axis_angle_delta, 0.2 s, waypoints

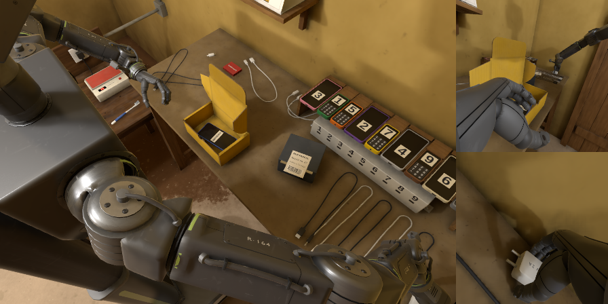R 477 -632 867, 1 -10 -99, 15 -98 10, 49, tips 13 8 104, 17 70 105, 3 71 105, -11 71 102, -23 73 91. L 300 265 1001, -45 -69 -57, -76 63 -17, 46, tips 13 -10 104, 18 -68 105, 3 -69 105, -11 -69 102, -23 -71 92. Base. Camera 126 -419 1668, 29 46 -84, 77 -64 -9

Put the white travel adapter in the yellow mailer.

right position: 0.0 -0.1 0.1; thumb: 0.0 0.0 0.0; index: 0.0 0.0 0.0; middle: 0.0 0.0 0.0; ring: 0.0 0.0 0.0; little: 0.0 0.0 0.0
left position: 0.0 0.0 0.0; thumb: 0.0 0.0 0.0; index: 0.0 0.0 0.0; middle: 0.0 0.0 0.0; ring: 0.0 -0.1 0.0
base: 0.0 0.0 0.0
